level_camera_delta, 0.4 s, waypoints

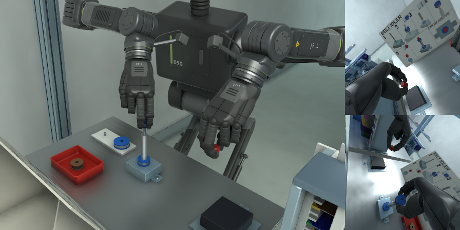R -44 439 746, 0 100 -4, 7 -4 -100, 21, tips 14 27 124, 24 63 125, 6 63 125, -10 43 56, -22 42 51. L 103 405 595, 0 100 0, 66 0 75, 9, tips 14 -34 124, 24 -59 125, 6 -59 125, -10 -43 56, -22 -42 51. Camera 588, 2 49 87, 100 -5 0

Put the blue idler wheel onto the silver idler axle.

R500507500500500500486t501509498i498494498m501496499r500500500l501500500 L500500500500500500491t499492498i499504499m500504498r500500500l501500500
